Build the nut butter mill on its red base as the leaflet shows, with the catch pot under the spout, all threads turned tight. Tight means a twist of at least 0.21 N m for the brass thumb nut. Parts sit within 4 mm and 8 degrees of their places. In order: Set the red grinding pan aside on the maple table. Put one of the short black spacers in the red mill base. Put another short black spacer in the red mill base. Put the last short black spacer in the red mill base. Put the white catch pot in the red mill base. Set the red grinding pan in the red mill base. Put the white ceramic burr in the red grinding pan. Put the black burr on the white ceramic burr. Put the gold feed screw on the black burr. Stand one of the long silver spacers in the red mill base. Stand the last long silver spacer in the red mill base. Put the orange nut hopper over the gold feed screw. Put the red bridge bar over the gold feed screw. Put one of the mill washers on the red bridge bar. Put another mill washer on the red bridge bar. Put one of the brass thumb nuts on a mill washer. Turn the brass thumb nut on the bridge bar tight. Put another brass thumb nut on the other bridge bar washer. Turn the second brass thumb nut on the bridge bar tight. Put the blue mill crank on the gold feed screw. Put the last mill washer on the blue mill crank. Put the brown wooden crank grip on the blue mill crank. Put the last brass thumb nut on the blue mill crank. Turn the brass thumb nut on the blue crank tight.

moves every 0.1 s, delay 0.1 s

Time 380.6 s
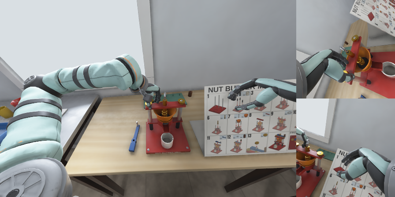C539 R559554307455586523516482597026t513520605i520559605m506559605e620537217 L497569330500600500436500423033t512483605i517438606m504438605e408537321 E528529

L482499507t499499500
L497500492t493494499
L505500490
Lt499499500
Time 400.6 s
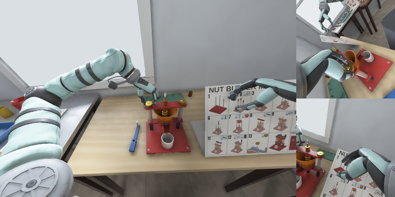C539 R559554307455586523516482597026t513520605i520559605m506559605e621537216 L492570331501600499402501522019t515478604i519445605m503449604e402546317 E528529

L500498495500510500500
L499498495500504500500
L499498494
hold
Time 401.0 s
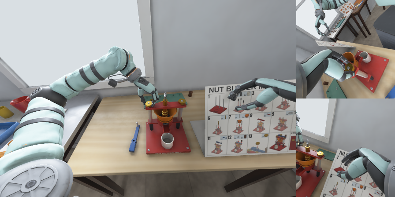C539 R559554307455586523516482597026t513520605i520559605m506559605e620537216 L492570331501600499406501533019t516478604i519445605m503450604e405547319 E528529

L499498495500502500500t500468485m501506497
L499498495500508500500
L499498495501514501500
L500498495501516501500
L499498495500516501500
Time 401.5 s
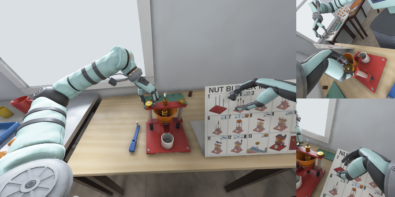C539 R559554307455586523516482597026t513520605i520559605m506559605e620537216 L492570331501600499409501542019t516478604i519444605m503449604e407548320 E528529

L499498495500510500500
L499498496500504500500
Lt498468485
hold
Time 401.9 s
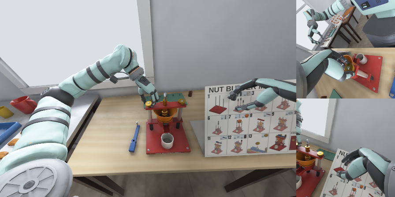C539 R559554307455586523516482597026t513520605i520559605m506559605e620537216 L492570331501600499416501554019t517478604i519444605m503450604e409549322 E528529

L499498495500502501500
L499498495500508501500
L499498496501514501500
L499498496501517500500
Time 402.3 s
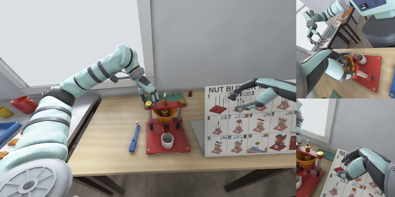C539 R559554307455586523516482597026t513520605i520559605m506559605e620537216 L492570331500600499420501560019t516478604i519444605m503449604e412550323 E528529

L499498496500516500500t497468486
L499498496500510501500
hold
hold
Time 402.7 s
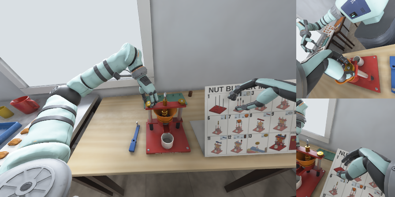C539 R559554307455586523516482597026t513520605i520559605m506559605e620537216 L492570331500600499431501573019t517478604i519444605m503450604e415550325 E528529

L498498496500502500500t498475492i498519493m501504499
Lt498491498i499507498m500501499
Lt500501500i501500500m500499500
Li501499500m500499500
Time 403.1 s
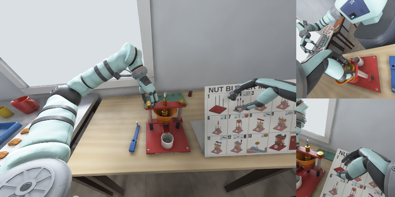C539 R559554307455586523516482597026t513520605i520559605m506559605e620537216 L492570331501600499432501573021t517480605i518444605m503449604e415550325 E528529

Lt500501500i501498500m500498500
Lt500501500i500498500m500498500
Lt499504500i500494500m500493500
Lt497506500i499494500m501489500
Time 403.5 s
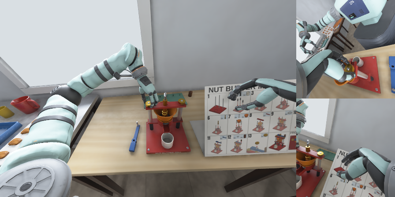C539 R559554307455586523516482597026t513520605i520559605m506559605e620537217 L492570331501600499433501574026t517482605i519441605m503446605e415550325 E528529

Lt497504500i499496500m501490500
Lt497501500m501495500
Lt498499500
hold
L500498499
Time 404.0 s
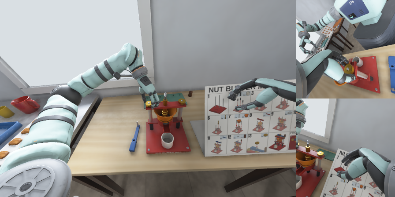C539 R559554307455586523516482597026t513520605i520559605m506559605e621537217 L492570331500600499433501574037t513486605i518437605m504436605e415550325 E528529

hold
hold
L499497499500496500500t500502500i500498500m500498501
L499494499500493500500
L500492498500490500500t500501500m500499500
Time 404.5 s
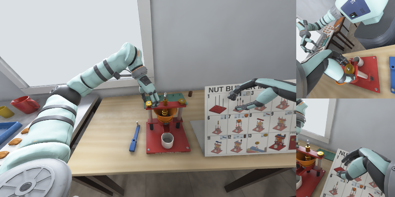C539 R559554307455586523516482597026t513520605i520559605m506559605e621537217 L492569331500600499429501570039t513487605i518435605m504435606e414550325 E528529

L499490498500486500500
L497488497500484500500
L492486495500483500500
L482486490500483500500
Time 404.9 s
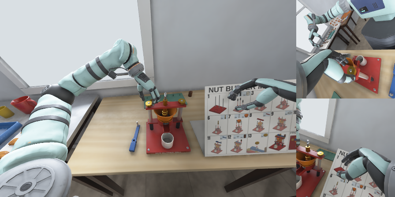C539 R559554307455586523516482597026t513520605i520559605m506559605e621537217 L492565330500600499417501555039t513487605i518435605m504435605e411547323 E528529

L472490485500483500500
L466504483500483500500
L466519483500483500500
L471531485500485500500
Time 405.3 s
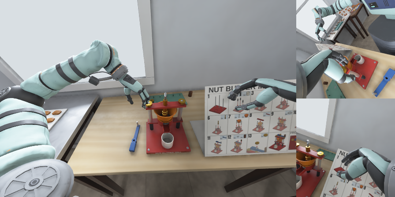C539 R559554307455586523516482597026t513520605i520559605m506559605e621537217 L480565325501600500405501531039t513487605i518435605m504435605e395540311 E528529

L478539488500489500500
L485544491499493500500
L491547495499495500500
L496548498
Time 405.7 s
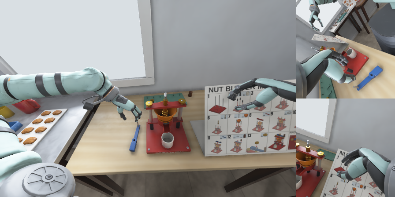C539 R559554307455586523516482597026t513520605i520559605m506559605e621537218 L471583321501600499401501516039t513487605i518435605m504435605e385527295 E528529

L498547499
L499543498
L500536498e501524512
L500526498
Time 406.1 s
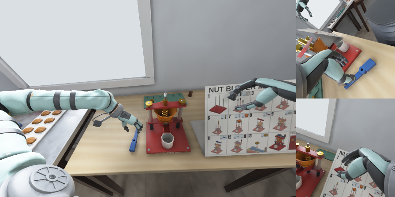C539 R559554307455586523516482597026t513520605i520559605m506559605e621537217 L470604320501600499401501515039t513487605i518435605m504435605e384535298 E528529

L500516499
L500507499
L500501499
hold
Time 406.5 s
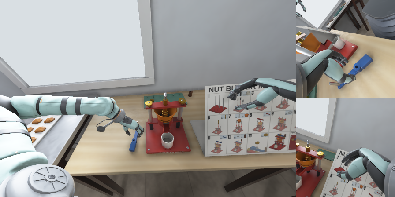C539 R559554307455586523516482597026t513520605i520559605m506559605e621537217 L470610320501600499401501515039t513487605i518435605m504435605e385540300 E528529

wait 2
L500507500501500501500
L500515501501501501500
L499516500
L499513499
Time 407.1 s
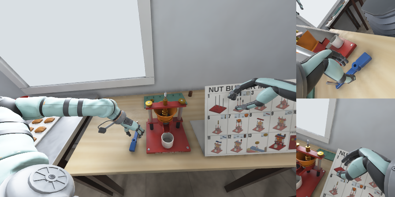C539 R559554307455586523516482597026t513520605i520559605m506559605e621537217 L470614321500600500401500516039t513487605i518435605m504435605e385543302 E528529

L500506499501500500500
L500501499
hold
hold
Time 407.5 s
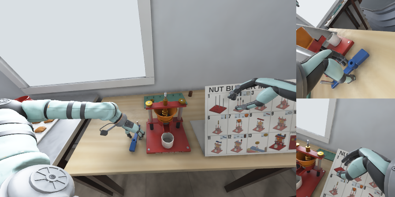C539 R559554307455586523516482597026t513520605i520559605m506559605e621537217 L470618321500600500401500516039t513487605i518435605m504435605e385546302 E528529

Lt500497500i500503500m500502500
Lt500494500i500505500m500505500
hold
Lt500495500i500505500m500505500
Lt500495500i500505500m500505500
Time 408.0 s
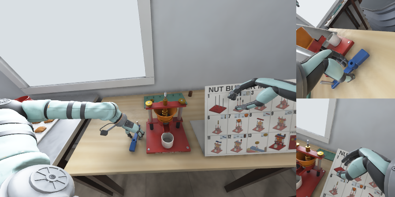C539 R559554307455586523516482597026t513520605i520559605m506559605e621537218 L470618321500600500401500516032t513483605i518438605m504439605e385546302 E528529

Lt500495500i500506500
Lt500495500i500506500m500504500
Lt500494499i500507499m500504500
Li500507499m500504500
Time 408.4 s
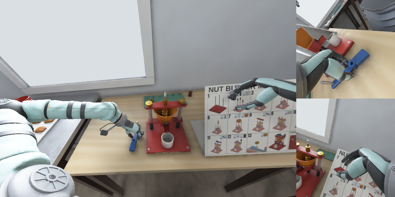C539 R559554307455586523516482597026t513520605i520559605m506559605e621537218 L470618321500600500401500516022t513478605i518443606m504445605e385546302 E528529

Lt500495500i500507500m500505500
Lm500505500
Lt500501500i500505500m500499500
L499500499i500507500m500499500
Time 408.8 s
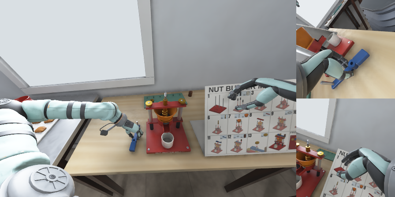C539 R559554307455586523516482597026t513520605i520559605m506559605e621537218 L470618321500600500401500516016t513476605i518448606m504448606e385546302 E528529

Lt500494498i499505498m500503499
Lt501483495i499510496m500506498
Lt502474491i499514493m500509496
L499499499t503474490i499516493
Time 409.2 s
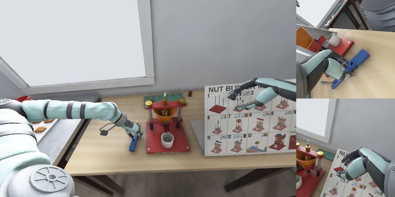C539 R559554307455586523516482597026t513520605i520559605m506559605e621537217 L470618321500600500401500516013t513475604i518449605m504449605e385546302 E528529

L499494499
L499487499m500508497
L500482499
L500482499
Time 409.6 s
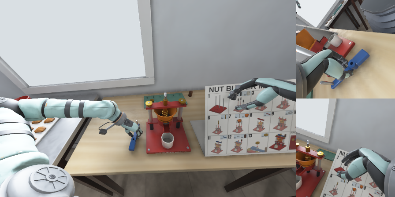C539 R559554307455586523516482597026t513520605i520559605m506559605e621537217 L470615321500600500401500516012t513474604i518449605m503449605e385544301 E528529

L500488499
hold
hold
hold
L500489499
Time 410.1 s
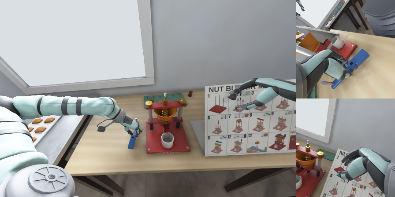C539 R559554307455586523516482597026t513520605i520559605m506559605e621537217 L470611321500600500401500516012t513474604i518449605m503449605e385541301 E528529

L500478498
L500468498
L500460499
L500453500
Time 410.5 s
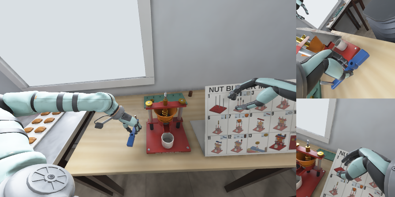C539 R559554307455586523516482597026t513520605i520559605m506559605e621537217 L470603321500600501401500516012t513474604i518449605m503449605e385536298 E528529

L502450500
L507449501499501500500
L512450504499502500500
L518453507500502500500
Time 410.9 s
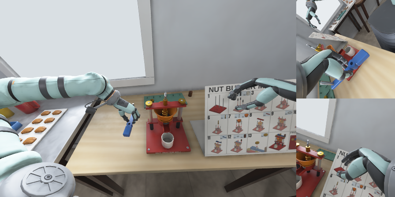C539 R559554307455586523516482597026t513520605i520559605m506559605e621537217 L472582321500600500401499517012t513474604i518449605m503449605e385528295 E528529

L524457509500503500500
L529460510500504500500e532524543
L533462511500504500500
L535464511500504500500
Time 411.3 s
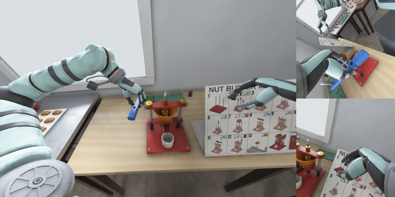C539 R559554307455586523516482597026t513520605i520559605m506559605e621537217 L482563325500600500402500521012t513474604i518449605m503449605e394539310 E528529

L537465511500505499500
L539470512500505499500
L540477514500505500500t502476491m501509496
L537493513501504500500
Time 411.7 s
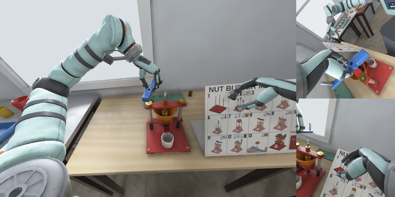C539 R559554307455586523516482597026t513520605i520559605m506559605e621537217 L498549331500600499404500528012t513474604i518449605m503449605e414539324 E528529

L531507511501503499500
L518514507
L506514502
L499508499
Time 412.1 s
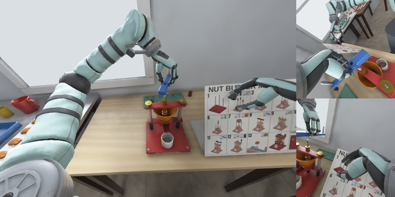C539 R559554307455586523516482597026t513520605i520559605m506559605e620537217 L511550335499600499406500533012t513474604i518450605m504449605e428540328 E528529

L498502499
hold
hold
hold
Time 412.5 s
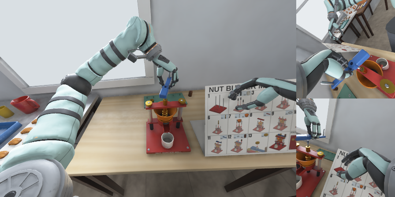C539 R559553307455586523516482597026t513520605i520559605m506559605e621537217 L511552336500600499405500533012t513474604i518450605m504449605e428542329 E528529

hold
hold
L499500499
L499501499
L499502499
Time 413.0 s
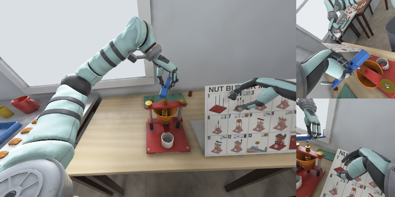C539 R559554307455586523516482597026t513520605i520559605m506559605e620537217 L511553336500600499405500533012t513474604i518450605m504449605e428542329 E528529

L500503499
L500503498
L499502498
L499501499
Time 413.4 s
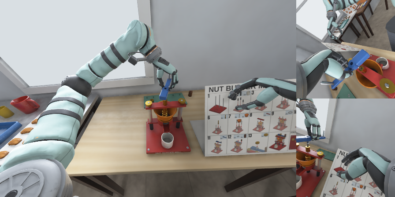C539 R559554307455586523516482597026t513520605i520559605m506559605e620537217 L511555336500600499405500533012t513474604i518450605m504449605e428543329 E528529

hold
hold
hold
hold
L499504499
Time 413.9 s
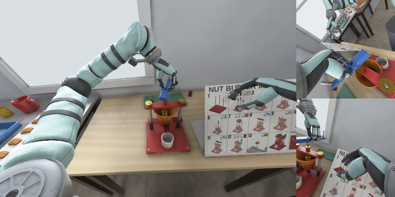C539 R559554307455586523516482597026t513520605i520559605m506559605e620537217 L511555336500600499405500533012t513474604i518450605m504449605e427543329 E528529

L499510498
L500513499
L500513499
L499511499
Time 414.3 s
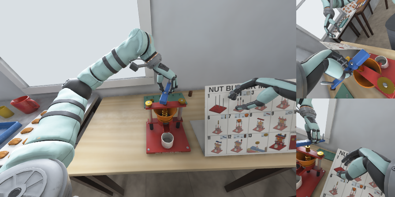C539 R559554307455586523516482597026t513520605i520559605m506559605e620537217 L511560336500600499405500533012t513474604i518450605m504449605e426546329 E528529

L499506499
L499502499
hold
hold
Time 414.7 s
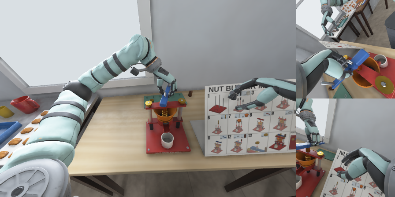C539 R559554307455586523516482597026t513520605i520559605m506559605e620537217 L511563336500600499405500533012t513474604i518449605m504449605e426548329 E528529

L500499499t502481494i499512496m500507497
Lt501493498i500504499m500503499
Lt500501500i500499500m500499500
Lt500501500i500499500
Lt500502500i500498500m500498500
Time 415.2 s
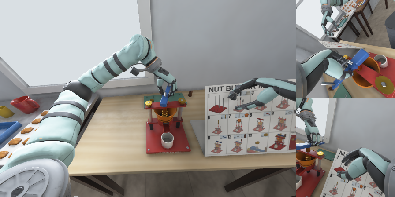C539 R559554307455586523516482597026t513520605i520559605m506559605e620537217 L511564336500600499405500533014t513475605i518448606m503448605e426548329 E528529

Lt500502500i500498500m500498500
Lt500505500i500494500m500494500
Lt500508500i500491500m500491500
Lt500506500
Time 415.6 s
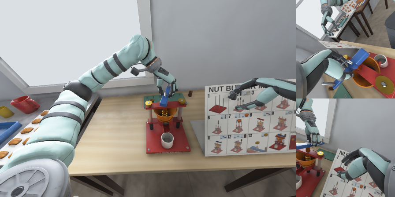C539 R559554307455586523516482597026t513520605i520559605m506559605e620537217 L511564336500600499405500533020t513478605i518445606m503445605e426548329 E528529

hold
Lm500498500
hold
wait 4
L501494503t500494500i500506500m500505500
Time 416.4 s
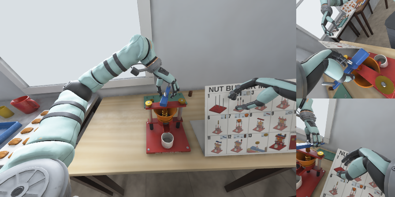C539 R559554307455586523516482597026t513520605i520559605m506559605e620537217 L511564336500600499405500533034t512484605i518438606m503437605e426548329 E528529

L502489509
L505487516m500505500
L507488522501500500500t501493499i500505499
L508492525t500499500i500500499
